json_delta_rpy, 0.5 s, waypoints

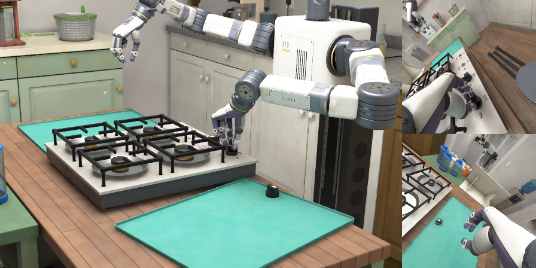R 530 -397 264, 0 0 -100, 100 0 0, 21, tips 15 28 124, 24 65 125, 6 65 125, -10 41 65, -21 39 60. L 441 106 93, -1 -2 -100, -2 100 -2, 11, tips 15 -32 125, 24 -57 126, 6 -58 126, -10 -43 56, -22 -42 51. Base. Camera 1369 1450 628, -50 -81 -30, -85 52 1

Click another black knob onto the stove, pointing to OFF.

{"right": {"position": {"x": -0.8, "y": 0.1, "z": 0.4}, "thumb": {"thumb_x": 0.4, "thumb_y": -0.2, "thumb_z": -0.1}, "index": {"index_x": 0.0, "index_y": -0.1, "index_z": 0.0}, "middle": {"middle_x": -0.1, "middle_y": 0.4, "middle_z": 0.1}, "ring": {"ring_x": 0.0, "ring_y": 0.0, "ring_z": -0.6}, "little": {"little_x": 0.2, "little_y": -0.1, "little_z": 0.0}}, "left": {"position": {"x": -0.1, "y": 0.0, "z": 37.9}, "rotation": {"roll": 0.1, "pitch": 0.0, "yaw": 0.0}, "grip": 0.30, "thumb": {"thumb_x": 0.0, "thumb_y": 6.9, "thumb_z": -0.4}, "index": {"index_x": -0.4, "index_y": -11.5, "index_z": -1.0}, "middle": {"middle_x": 0.0, "middle_y": -10.3, "middle_z": -1.0}, "ring": {"ring_x": 0.1, "ring_y": 2.6, "ring_z": 7.8}, "little": {"little_x": 0.2, "little_y": 2.5, "little_z": 5.5}}, "base": {"forward": -0.1, "left": 0.3, "turn_left": 0.0}}
